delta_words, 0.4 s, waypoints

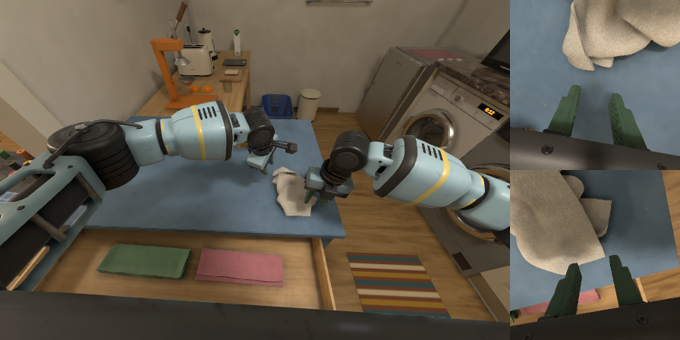R 182 461 288, -11 99 2, 97 11 -21, 34. L 43 442 414, 18 95 26, -46 31 -83, 34. Base. Head 3 48. Camera 1334, 0 74 67, 100 0 0

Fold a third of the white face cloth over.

R left 2 down 12 near 2 tipaway 0 L right 4 down 8 tipaway 3 cw 8 tipleft 1 close 1 B500500500
